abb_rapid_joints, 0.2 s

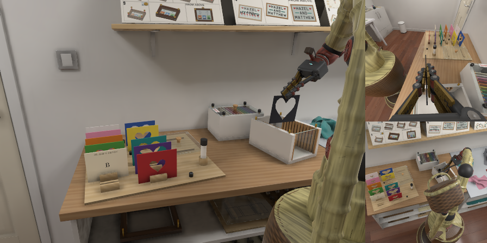R joints 51 13 19 90 34 100 35, 413 -231 281, 6 79 -61, 100 -7 2, 2. Torso joints 114. Base. Camera -204 584 487, 83 -46 -32, -48 -87 0
MoveAbsJ [51.1,12.6,19.2,89.5,33.7,100.0,35.3], vmax, fine, tool0;
g_MoveTo 1.9;
Set_torso [114.4];
Set_base [0.0,0.0,0.0];

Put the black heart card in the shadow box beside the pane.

MoveAbsJ [55.5,16.1,18.3,85.7,30.3,103.6,32.1], vmax, fine, tool0;
g_MoveTo 0.0;
Set_base [0.2,0.1,0.0];
